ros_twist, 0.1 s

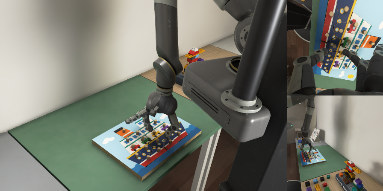R 306 118 83, 0 0 -100, 82 57 0, 47, tips 0 -36 176, 30 122 159, 0 34 178, -30 115 166. Base. Camera -436 630 782, 74 -43 -52, -45 -89 9

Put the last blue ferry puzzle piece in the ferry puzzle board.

twist: {linear: {x: 0.052, y: 0.011, z: 0.166}, angular: {x: 0.00, y: 0.00, z: 0.00}}
gripper: {position: 0.048}
thumb: {thumb_x: 0.000, thumb_y: 0.000, thumb_z: 0.000}
index: {index_x: 0.000, index_y: 0.000, index_z: 0.000}
middle: {middle_x: 0.000, middle_y: 0.000, middle_z: 0.000}
ring: {ring_x: 0.000, ring_y: 0.000, ring_z: 0.000}
cmd_vel: {linear: {x: 0.000, y: 0.000}, angular: {z: 0.00}}
